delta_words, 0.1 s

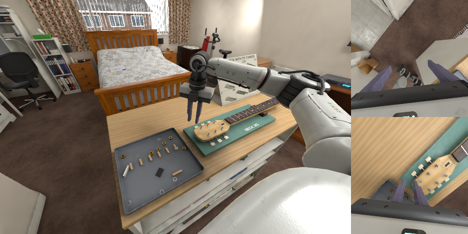R 85 372 452, 0 100 0, 90 0 -44, 26. L -470 264 51, 0 100 0, 17 0 99, 128. Base. Camera 466, 0 62 78, 100 0 0

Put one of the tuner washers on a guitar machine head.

R left 53 near 16 ccw 6 L right 0 tipaway 0
